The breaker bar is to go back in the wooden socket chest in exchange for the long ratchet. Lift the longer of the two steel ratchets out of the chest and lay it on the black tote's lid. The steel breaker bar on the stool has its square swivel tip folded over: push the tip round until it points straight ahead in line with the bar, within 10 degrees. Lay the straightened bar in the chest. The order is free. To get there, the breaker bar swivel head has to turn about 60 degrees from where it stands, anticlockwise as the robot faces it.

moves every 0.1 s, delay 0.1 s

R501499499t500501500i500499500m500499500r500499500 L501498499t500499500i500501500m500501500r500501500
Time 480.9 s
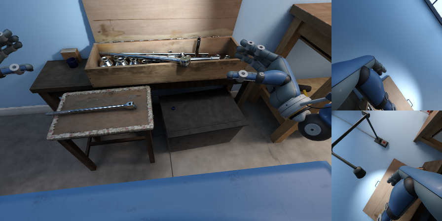C551 R568584370411489545546491588154t526483696i537667699m507668700r478668694e651505303 L360582380579487560561527426154t526517696i537333699m507332700r478331694e335511273

R495500502500501497500t500509502i500491501m500491500r500491500 L503501498500500503500t500491502i500509501m500509500r500509500
R486503507499502493500t500511502i500487501m500488500r500488500 L507506497499499506500t500489502i500513501m500512500r500512500
R474505513498503488500t500516501i500486501m500488500r500488500 L511511496497498511500t500484501i500514501m500512500r500512500
R463508519497504484500t500512500i500488500m500488500r500488500 L515516496496497515500t500488500i500512500m500512500r500512500
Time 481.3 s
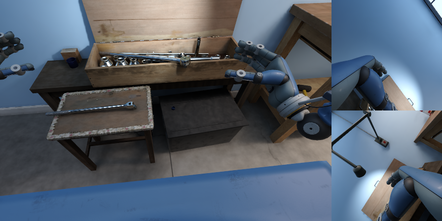C551 R566585371411493546546489588139t527492698i537656700m507658700r478658694e650504304 L361584380579489561561529426139t527508698i537345700m507342700r478341694e335511273

R455510523496505480500t500510500i500489500m500488500r500488500 L518521495495496518500t500491499i500511500m500512500r500512500
R449512526496506477500t500511500i500489500m500488500r500488500 L521524494495496521500t500489500i500511500m500512500r500512500
R444513528495506475500t500511500i500488500m500488500r500488500e436473535 L524527494495496523500t500488500i500512500m500512500r500512500
R442514530495506474500t500510500i500489500m500488500r500488500e425471536 L525528493494497524500t500488500i500511500m500512500r500512500
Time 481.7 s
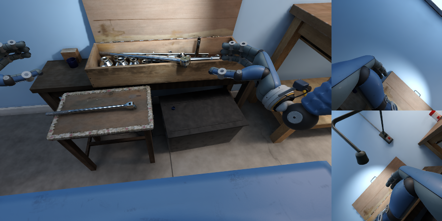C551 R553589378414511550548483586109t527507698i537641700m507643700r478644694e640499311 L366591379576507564558536427110t527493698i537359700m507357700r478356694e338507275

R440514530495506474500t500509500i500489500m500488500r500488500e416470534 L526529493494497524500t500490500i500511500m500512500r500512500
R439515530495507473500t500509500i500488500m500488500r500488500 L526529493493497524500t500490500i500512500m500512500r500512500
R439514530495507473500t500509500i500488500m500488500r500488500 L527528493494497524500t500490500i500512500m500512500r500512500
R440514532495507473500t500509500i500488500m500488500r500488500 L527529494494497525500t500491500i500512500m500512500r500512500
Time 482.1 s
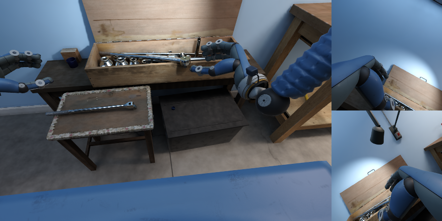C551 R536595388424536555548475584083t527519698i537626700m507628700r478628694e618490321 L373602377569529567551545427081t527480698i537374700m507372700r478372694e344502280

R441513534495507473500t500509500i500488500m500488500r500488500 L528529494494497525500t500491500i500512500m500512500r500512500
R443513537496507473500t500510500i500487500m500488500r500488500 L528529494494497525500t500491500i500513500m500512500r500512500
R444511540496507473500t500510500i500494500m500489500r500495500 L529529494493496524500t500490500i500511500m500512500r500512500
R446510542496507473500t500511500i500495500m500495500r500495500 L529530494493496524500t500490500i500506500m500505500r500505500
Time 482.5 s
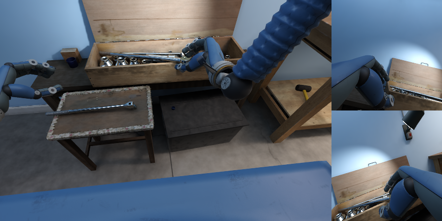C551 R519602399441557557546466582056t527530698i537611700m507613700r478613694e589482325 L380612375555549567542553426054t527469698i537390700m507387700r478387694e351498286

R447509545496507473500t500505500i500499500m500499500r500496500 L529531494493496524500t500490500i500503500m500505500r500505500
R448509546496507473500t500508498i500493499m500497499 L529531494494497525500t500497499i500503499r500502500
R448509547496507473500t500504500i500499500m500499500 L529531494494497525500t501487497i500509498m500507499
R447509547496507474500t500509498i500495499m500497499e415517490 L529531495494497524500t500498500i500501500m500501500
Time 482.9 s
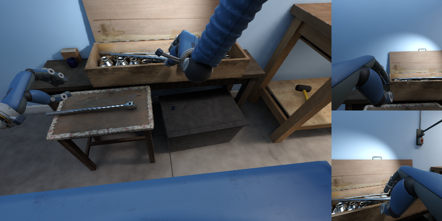C551 R505607413464574557541458581041t527540698i537606700m507608699r478609694e560478323 L388623374537566566532557425039t527459698i537395699m507394700r478393694e361496295

R447509547496506474500t501517497i500492498m500495499e437531502 L529532494493496524500t500489498i500505499m500502499
R446509547496506474500t499500500i500502500m500500501e459545516 L530532495493496524500t499503501i500495501m500498500
R446511547496506474500m500502501e472560527 L529531495493497523500
R447511548497506474500t499490502e477575533 L528530495494497522500
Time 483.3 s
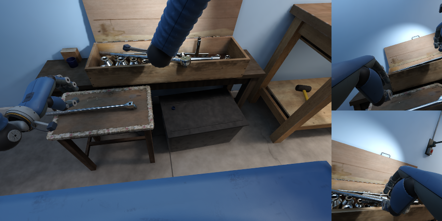C551 R491611428489584554535452581030t527549696i537603699m507606699r478608694e539483321 L395633372516577562521559422030t527452697i537398699m507396699r478393694e375499306

R450512547497506476500t500496501e477585533 L524526496495498519500t500502501
R454512545498505477500e474592528 L521523495495498517500
R460510540498504480500e471591520 L516516497497499512500
R467509535499503483500e469587511 L510509497498499508500
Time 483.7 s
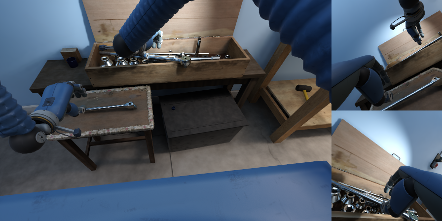C551 R476616441516586548527449582040t526542698i537607699m507608700r478608694e531504330 L401642371498581558512558419036t526456698i537395700m507395699r478393694e389504315

R478506526501502488500e474571505
R489503516
hold
R501497503503499500500 L502498500
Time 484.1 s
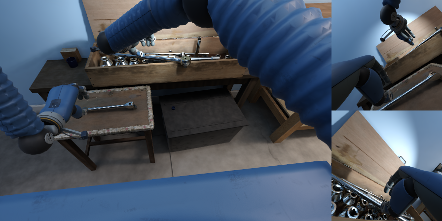C551 R470618448530584545523448582040t526542698i537607699m507608700r478608694e523526332 L402644370493582557509558419035t526456698i537395700m507395699r478393694e394506318

hold
hold
hold
hold
R502498499
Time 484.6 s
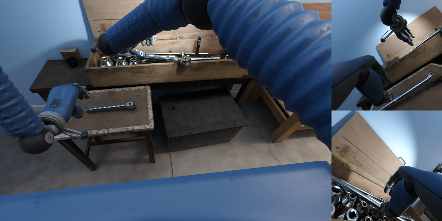C551 R470618449529583547522446581040t526542698i537607699m507608700r478608694e523527332 L403644370493582557509558419035t526456698i537395700m507395699r478393694e394506318

hold
R503497498 L501497499
R503496498 L501496499
hold
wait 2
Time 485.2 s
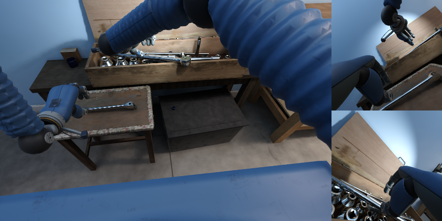C551 R470618449529583547522446581040t526542698i537607699m507608700r478608694e524526332 L403644370493582557509558419035t526456698i537395700m507395699r478393694e394505318

hold
R504505503498500501500e503519505
R506512507495501502500e506528507
R510522512492502503500e508537508
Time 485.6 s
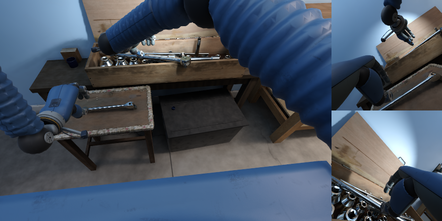C551 R470618449529584547522447582040t526542698i537607699m507608700r478608694e524526332 L403644370493582557509558419035t526456698i537395700m507395699r478393694e394505318

R513528515490503504500e506541506
R514530516491502504500
R513530515492502504500
R512528513494501503500
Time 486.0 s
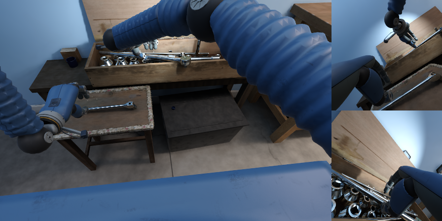C551 R473626453528589537526456586040t526542698i537607699m507608700r478608694e526535335 L402643370493582557509558419035t526456698i537395700m507395699r478393694e394505318

R510525511496501503500
R509521508
R507518506
R506515504
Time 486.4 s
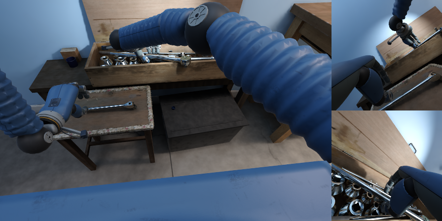C551 R476634457526591531529462588040t526542698i537607699m507608700r478608694e526543335 L402643370493582557509558419035t526456698i537395700m507395699r478393694e394505317

R505512503
hold
hold
hold
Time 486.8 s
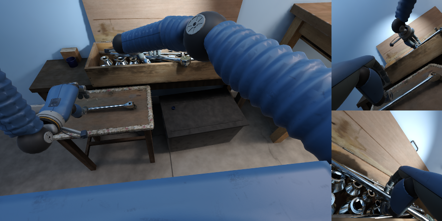C551 R477639458526591532529462588040t526542698i537607699m507608700r478608694e526547335 L402643370493582557509558419035t526456698i537395700m507395699r478393694e394505317

hold
R502498499t500505500i500497500m500495500r500496500
R502499499t500506500i500496500r500495500
R502500498i500496500m500494500r500495500
Rt500504500i500496500m500494500r500495500
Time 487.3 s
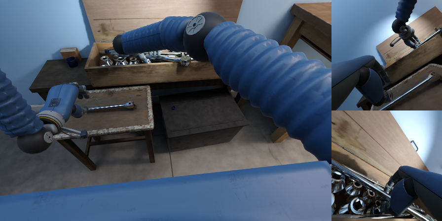C551 R477639459526591532529461588034t526545698i537605700m507604700r478605694e526548335 L402643370493582557509558419035t526456698i537395700m507395699r478393694e394505317

Rt500504500i500496500m500494500r500495500
Rt500504500i500496500m500494500r500495500
Rt500504500i500496500m500494500r500495500
Rt500504500i500496500m500494500r500495500
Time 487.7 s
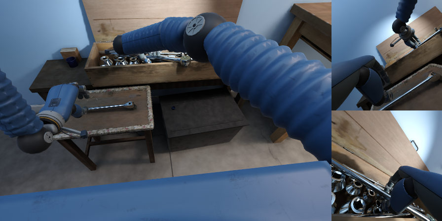C551 R477639458525591532529461588023t526550698i537600700m507597700r478599694e526548335 L402643370493582557509558419035t526456698i537395700m507395699r478393694e394505317

Rt500504500i500495500m500494500r500495500
Rt500504500i500495500m500494500r500495500
Rt500505500i500495500m500494500r500495500
R501497498t500499500i500495500m500494500r500500499
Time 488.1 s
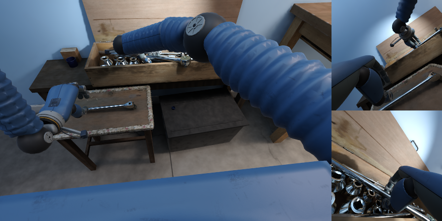C551 R477639458525591532529461588012t527554698i537595700m507590700r478594694e526548335 L402643370493582557509558419035t526456698i537395700m507395699r478393694e394505317

R501494498i500495500m500499499r500501499
R501490498i500495500
R501485497i500494500
R501479496t501512497i500495498m500494498r500499500
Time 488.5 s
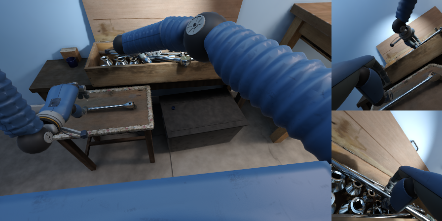C551 R477639458525591532528461588011t527553698i537590700m507588700r478594693e526548335 L402643370493582557509558419035t526456698i537395700m507395699r478393694e394505317

R501473494501500501500t502527492i500488495m501489496r500498499
R500466492501500502500t504541485i499482491m501485493r500496499
R499456491i499480491m501485493
R499446490502500503500
